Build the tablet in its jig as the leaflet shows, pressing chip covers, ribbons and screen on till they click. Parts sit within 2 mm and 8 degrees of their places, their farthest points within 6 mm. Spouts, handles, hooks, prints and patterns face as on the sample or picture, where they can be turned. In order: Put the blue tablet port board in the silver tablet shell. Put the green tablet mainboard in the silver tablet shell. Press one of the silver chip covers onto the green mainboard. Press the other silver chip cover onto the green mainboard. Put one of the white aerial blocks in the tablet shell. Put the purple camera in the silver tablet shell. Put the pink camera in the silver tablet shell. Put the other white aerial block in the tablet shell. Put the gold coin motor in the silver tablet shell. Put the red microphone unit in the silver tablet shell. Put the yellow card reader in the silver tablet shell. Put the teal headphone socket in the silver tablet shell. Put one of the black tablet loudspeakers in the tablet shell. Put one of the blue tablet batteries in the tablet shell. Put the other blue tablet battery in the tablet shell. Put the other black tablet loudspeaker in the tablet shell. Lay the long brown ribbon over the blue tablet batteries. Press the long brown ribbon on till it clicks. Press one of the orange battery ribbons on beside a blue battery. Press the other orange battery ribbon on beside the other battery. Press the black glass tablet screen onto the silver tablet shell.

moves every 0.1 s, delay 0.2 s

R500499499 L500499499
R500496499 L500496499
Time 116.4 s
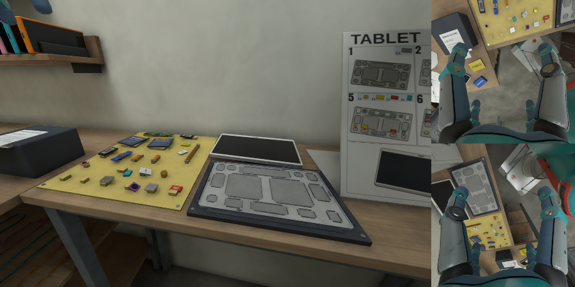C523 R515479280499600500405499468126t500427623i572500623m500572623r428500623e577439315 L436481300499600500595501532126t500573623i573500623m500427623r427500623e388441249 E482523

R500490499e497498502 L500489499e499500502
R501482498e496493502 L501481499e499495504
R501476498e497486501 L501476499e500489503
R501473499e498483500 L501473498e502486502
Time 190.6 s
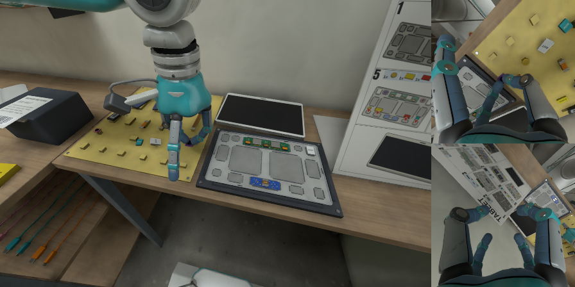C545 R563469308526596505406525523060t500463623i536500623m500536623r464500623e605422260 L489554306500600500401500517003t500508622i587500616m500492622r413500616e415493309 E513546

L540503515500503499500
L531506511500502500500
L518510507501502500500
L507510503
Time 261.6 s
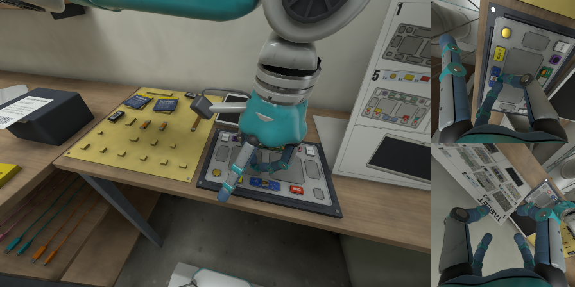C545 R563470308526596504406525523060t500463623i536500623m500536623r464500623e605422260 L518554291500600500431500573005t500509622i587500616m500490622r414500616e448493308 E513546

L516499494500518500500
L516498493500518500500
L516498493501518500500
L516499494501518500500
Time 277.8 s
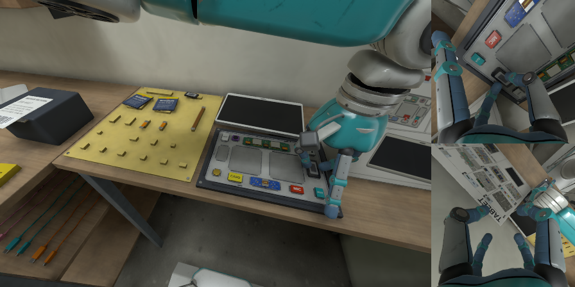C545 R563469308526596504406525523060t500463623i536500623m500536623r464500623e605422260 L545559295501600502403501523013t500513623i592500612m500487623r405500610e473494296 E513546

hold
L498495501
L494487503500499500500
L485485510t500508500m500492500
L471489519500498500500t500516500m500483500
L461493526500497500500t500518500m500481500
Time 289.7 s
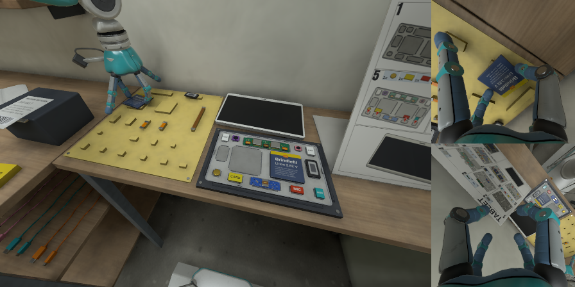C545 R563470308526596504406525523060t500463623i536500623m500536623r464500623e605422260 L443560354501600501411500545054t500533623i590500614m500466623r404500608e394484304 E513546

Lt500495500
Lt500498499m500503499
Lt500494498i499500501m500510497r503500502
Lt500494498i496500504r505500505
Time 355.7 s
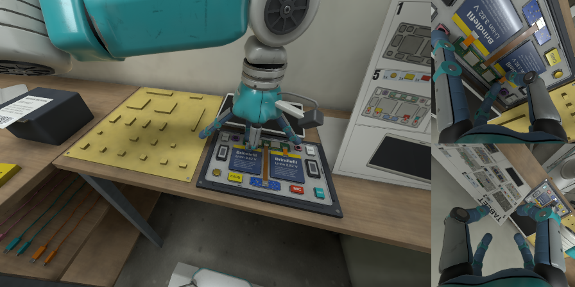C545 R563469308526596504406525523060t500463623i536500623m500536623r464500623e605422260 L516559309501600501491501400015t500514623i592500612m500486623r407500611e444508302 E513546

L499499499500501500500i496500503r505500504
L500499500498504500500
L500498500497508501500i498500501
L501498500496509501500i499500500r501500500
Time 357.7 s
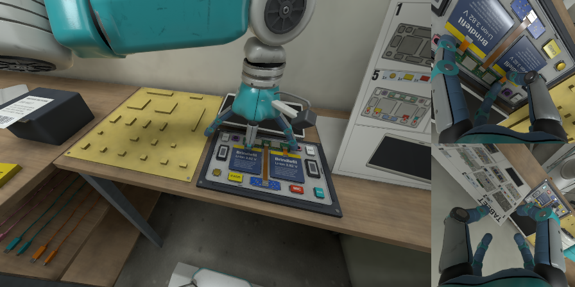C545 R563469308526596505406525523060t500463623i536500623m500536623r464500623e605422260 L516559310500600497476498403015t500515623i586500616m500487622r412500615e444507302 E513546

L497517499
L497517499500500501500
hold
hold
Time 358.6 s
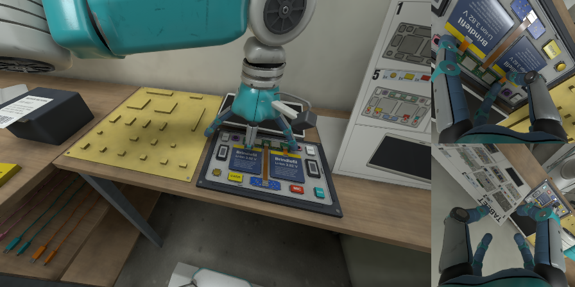C545 R563469308526596504406525523060t500463623i536500623m500536623r464500623e605422260 L516559309501600498476498403015t500515623i586500616m500486622r413500615e444508302 E513546

L500498499t500502500i507500495m500498500r495500497
Lt500505500i510500493m500495500r491500493
Lm500494501
Lm500496501
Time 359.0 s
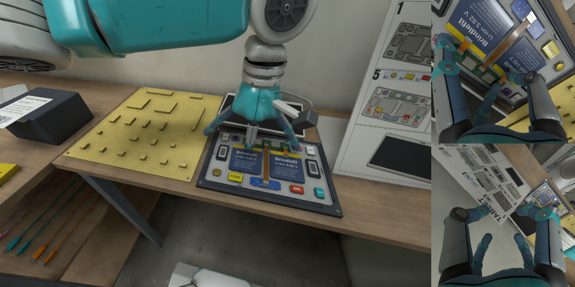C545 R563469308526596504406525523060t500463623i536500623m500536623r464500623e605422260 L516559309500600498476498403016t500515623i590500614m500486622r410500613e444507302 E513546

hold
Li502500498
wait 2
L500495499
L500491500t500504500m500496500
L501490503t500513500m500487500
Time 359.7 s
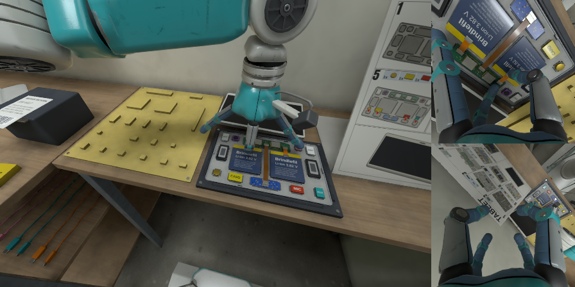C545 R563469308526596504406525523060t500463623i536500623m500536623r464500623e605422260 L516559309500600498476498403025t500519623i595500610m500481623r404500608e444507302 E513546

L502492505t500520500m500479500
L503494506501501500500t500525500m500474500
L503496507t500527500m500472500
L503497507t500527500m500471499
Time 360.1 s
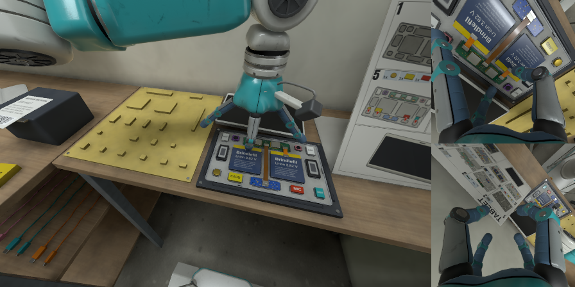C545 R563469308526596504406525523060t500463623i536500623m500536623r464500623e605422260 L517556310500600498476498403046t500531623i595500610m500471624r404500608e445506303 E513546

L504497507t500520500m500476499
L504497508501501499500
L504497508t500506499
L503498508t500503500
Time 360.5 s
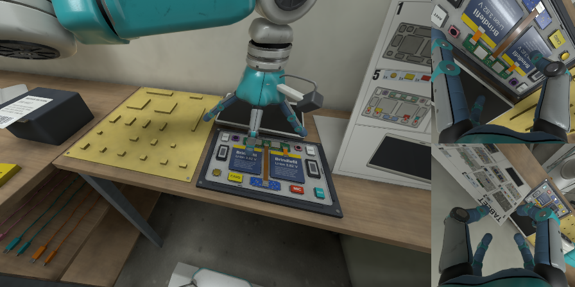C545 R563469308526596504406525523060t500463623i536500623m500536623r464500623e605422260 L518555314500600499476499403110t500562624i595500610m500439624r404500608e447504303 E513546

L503498508501500500500
L503498508
L503498508501501500500
L504499507
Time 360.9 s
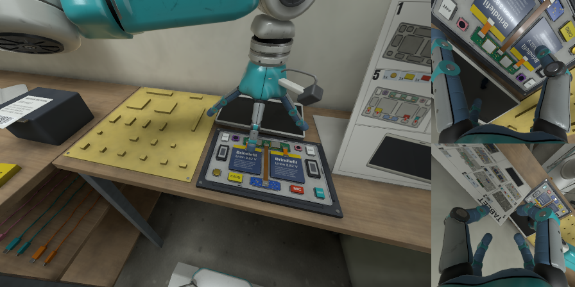C545 R563469308526596504406525523060t500463623i536500623m500536623r464500623e605422260 L520554318501600500475501403123t500568623i595500610m500432623r404500608e448503304 E513546

L504499508
L503498508501500500500
L503498508501501500500
L503499508
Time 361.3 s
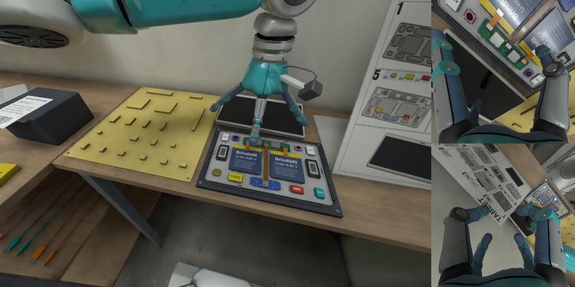C545 R563469308526596504406525523060t500463623i536500623m500536623r464500623e605422260 L521554322501600501474501403124t500569623i595500610m500432623r404500608e451501304 E513546

L504499508
L504498508501500500500
L503498507501501500500
L503499507501501499500
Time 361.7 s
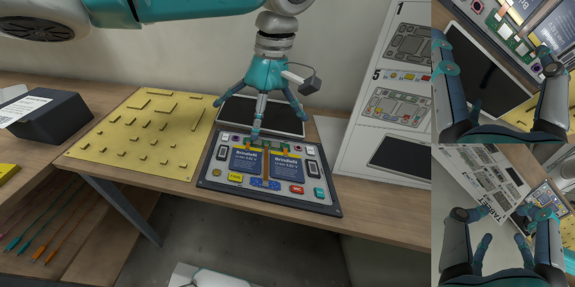C545 R563469308526596504406525523060t500463623i536500623m500536623r464500623e605422260 L523554326501600502473502404124t500569623i595500610m500432623r404500608e453499304 E513546

L503499508
L504499508501500500500
L504499508
L503499508501501500500
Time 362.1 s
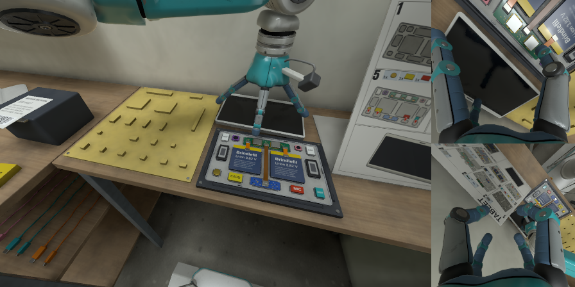C545 R563469308526596504406525523060t500463623i536500623m500536623r464500623e605422260 L524554330502600503472503404124t500569623i595500610m500432623r404500608e455498304 E513546

L503500508
L503500508
L504500508501501500500
L504500507
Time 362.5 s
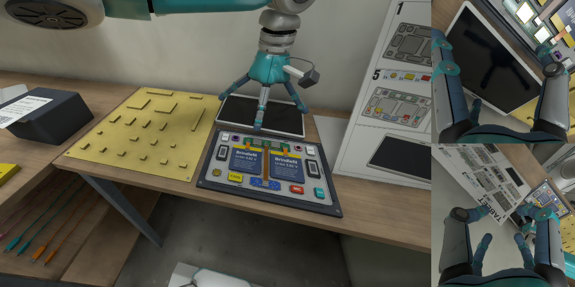C545 R563469308526596504406525523060t500463623i536500623m500536623r464500623e605422260 L526554333501600504471504404124t500569623i595500610m500432623r404500608e459496303 E513546

L503501507
L503502507501500499500
L502503505
L501502502501501500500
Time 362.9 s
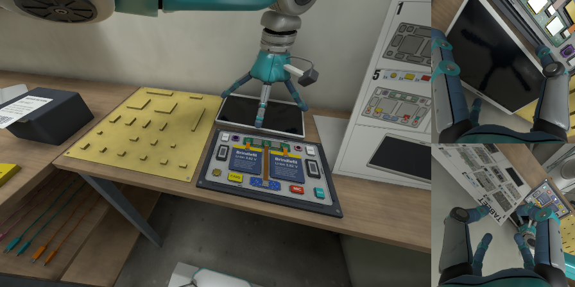C545 R563469308526596504406525523060t500463623i536500623m500536623r464500623e605422260 L528555337501600505471505405124t500569623i595500610m500432623r404500608e463495302 E513546

L500500500
hold
hold
L500502500
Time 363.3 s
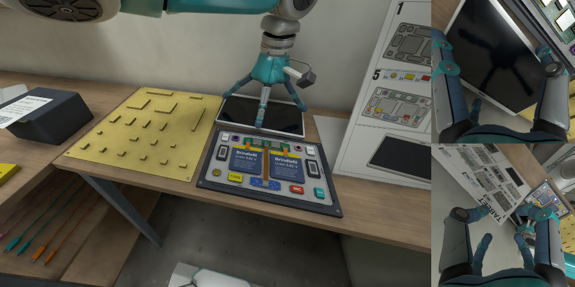C545 R563469308526596504406525523060t500463623i536500623m500536623r464500623e605422260 L528556339502600506470506405124t500569623i595500610m500432623r404500608e464495301 E513546

L500506500
L500506499
L500503499
hold
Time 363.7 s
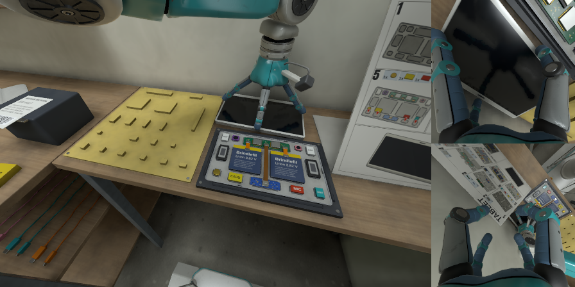C545 R563469308526596504406525523060t500463623i536500623m500536623r464500623e605422260 L528559339502600506470506405124t500569623i595500610m500432623r404500608e465495301 E513546

hold
Lt500495500m500505500
Lt500494500m500506500
hold
Lt500495500m500506500
Lm500507500
Lm500506501
Lt500496501m500502501
hold
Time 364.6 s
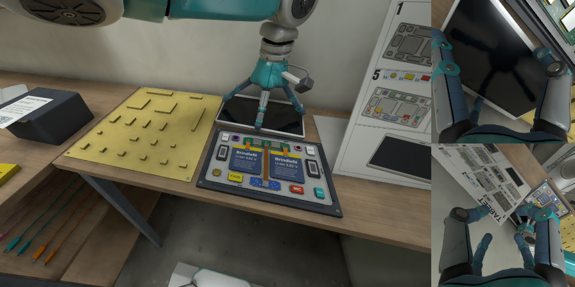C545 R563469308526596504406525523060t500463623i536500623m500536623r464500623e605422260 L528559339502600506470506405114t500564623i595500610m500437622r404500608e465495301 E513546

Lt500495501
hold
Lt500496501i501500499m500508502
Lt500488502i499500501m500520502r503500503
Lt500480502i496500503m500531501r505500504
Lt500478501i494500505m500533500r505500504
Li494500505r505500504
Li495500504r505500504
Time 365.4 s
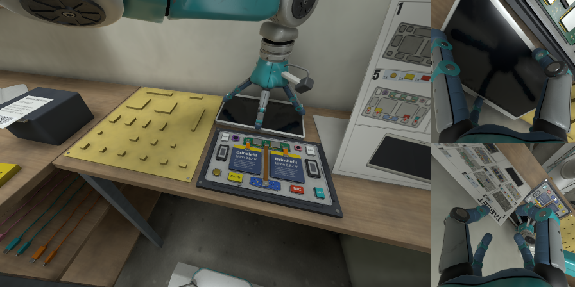C545 R563469308526596504406525523060t500463623i536500623m500536623r464500623e605422260 L528559339502600506470506405113t500563623i593500611m500437623r406500610e465495301 E513546

Li495500503r505500504
Lr506500504
L500499500i498500501r506500504
L500498500i495500503r506500504
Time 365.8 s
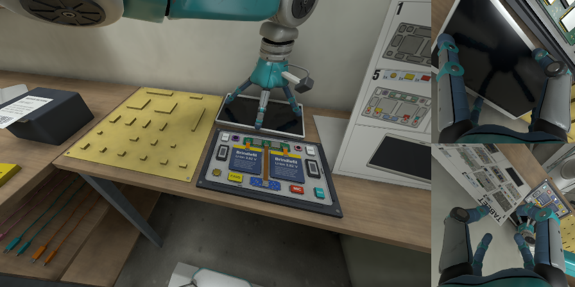C545 R563469308526596504406525523060t500463623i536500623m500536623r464500623e605422260 L528559339502600506470506405113t500563623i587500616m500437623r412500615e465495301 E513546

Li494500503r506500503
hold
L499498499
Li496500502r504500502
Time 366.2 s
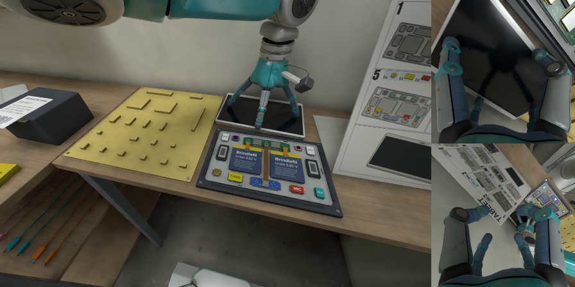C545 R563469308526596504406525523060t500463623i536500623m500536623r464500623e605422260 L529559339502600506470506405113t500563623i582500619m500437623r418500619e465495301 E513546

hold
hold
L500491499
L500485497
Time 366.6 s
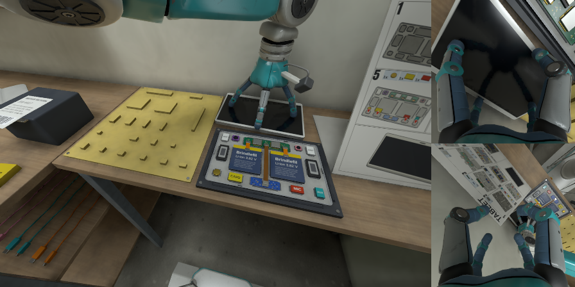C545 R563469308526596504406525523060t500463623i536500623m500536623r464500623e605422260 L528559339502600506470506405113t500563623i577500621m500437623r423500621e465495301 E513546

L498483485499499500500e487497508
L496486470499498500500
L495491460499498500500
L494495454498498500500
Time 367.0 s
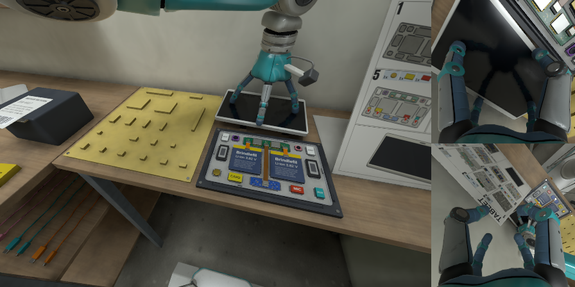C545 R563469308526596504406525523060t500463623i536500623m500536623r464500623e605422260 L528554336502600505470505405113t500563623i576500622m500437623r424500622e462494303 E513546

L494498452498498501500
L494499453498498501500
L494501456498498500500
L495504460498498500500
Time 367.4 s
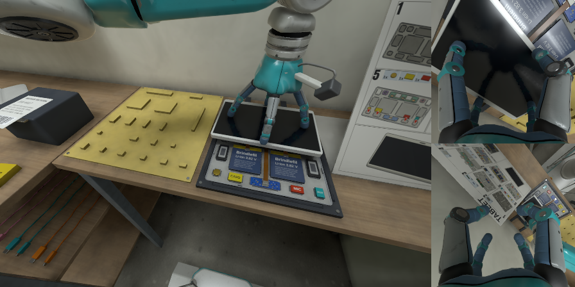C545 R563469308526596504406525523060t500463623i536500623m500536623r464500623e605422260 L526553317501600503473503404113t500563623i576500622m500437623r424500622e454500303 E513546

L497507472e498509495
L499509484
L499506494
hold
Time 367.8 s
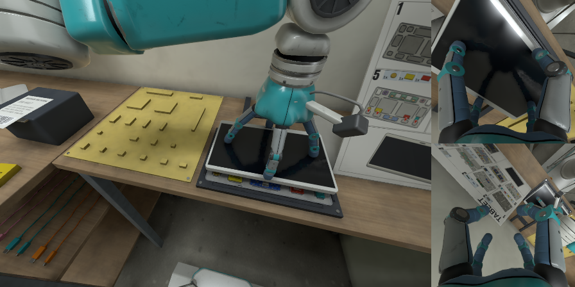C545 R563469308526596504406525523060t500463623i536500623m500536623r464500623e605422260 L524555301501600501476501403113t500563623i576500622m500437623r424500622e451506301 E513546

hold
L500499499
L500501499
L500502499
L500501500
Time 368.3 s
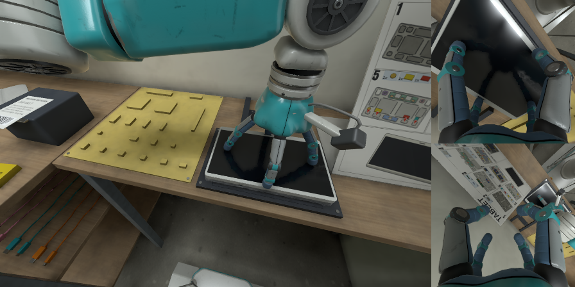C545 R563470308526596504406525523060t500463623i536500623m500536623r464500623e605422260 L524557299501600501476501403113t500563623i576500622m500437623r424500622e451507300 E513546

hold
hold
hold
L500499499
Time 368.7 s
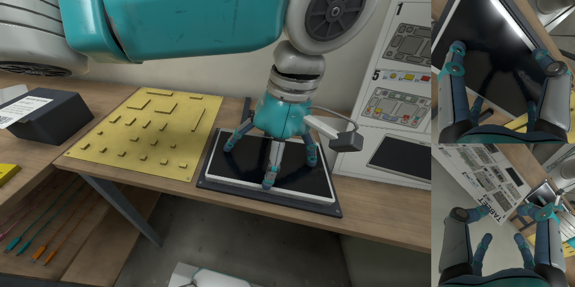C545 R563470308526596504406525523060t500463623i536500623m500536623r464500623e605422260 L524558300501600501476501403113t500563623i576500622m500437623r424500622e451508300 E513546

L500500499
L499502499
L499504499
L499507499
L498509499
L498512500
L497514500
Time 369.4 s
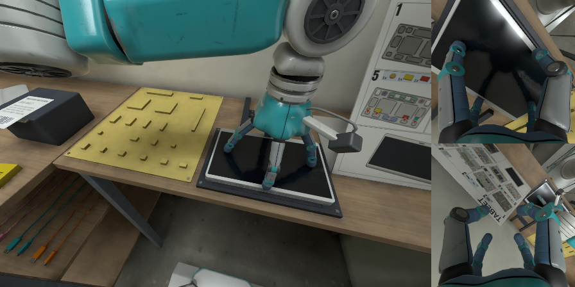C545 R563470308526596505406525523060t500463623i536500623m500536623r464500623e605422260 L524559300501600501476501403113t500563623i576500622m500437623r424500622e451508300 E513546

L497516500
L497518500
hold
hold
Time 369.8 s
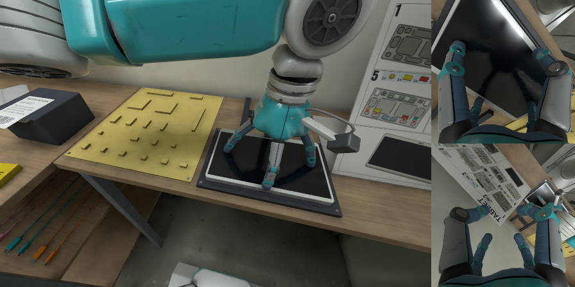C545 R563470308526596505406525523060t500463623i536500623m500536623r464500623e605422261 L524559300501600501476501403114t500564623i576500622m500437623r423500621e451508300 E513546

L497511499
L498505499
L499501499
L499498499t500478502
L499498499t500485503i504500498m500523503r497500498
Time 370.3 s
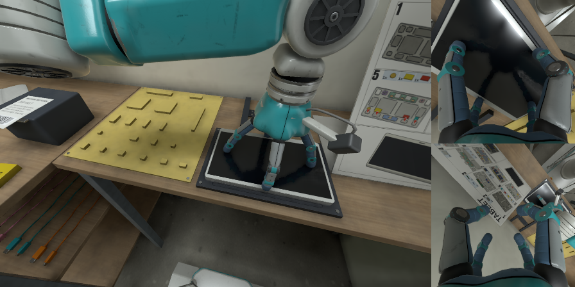C545 R563470308526596504406525523060t500463623i536500623m500536623r464500623e605422260 L524559300501600501476501403114t500564623i576500622m500437623r423500621e451508300 E513546

L500498499t500498502i514500492m500505503r487500492
Lt500507501i512500493m500493501r488500493
Lt500508499i511500493m500491499r489500493
Lt500509498i510500493m500489498r490500493
Lt500507498i509500493m500492498r492500494
